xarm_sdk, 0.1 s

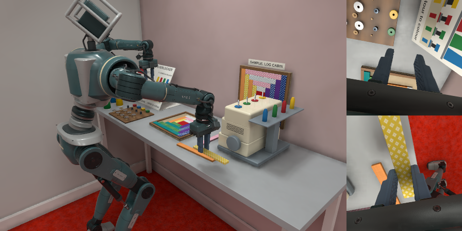R 215 -556 92, 0 0 -100, -100 1 0, 23. L 439 158 217, 0 -1 -100, 100 -2 0, 34. Base. Camera -465 -1231 610, 57 73 -36, 78 -63 -3
right.set_servo_cartesian([214.8, -555.7, 91.9, -179.8, 0.1, -90.4])
right.set_gripper_position(180)
left.set_servo_cartesian([439.4, 157.5, 217.0, 179.9, 0.3, 88.6])
left.set_gripper_position(265)
base.move(0.0, 0.0, 0.0)

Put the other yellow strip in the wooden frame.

right.set_servo_cartesian([220.3, -516.6, 88.1, -179.8, 0.2, -86.2])
right.set_gripper_position(3)
left.set_servo_cartesian([439.5, 157.5, 216.9, 179.9, 0.4, 88.6])
base.move(0.0, 0.2, 0.0)
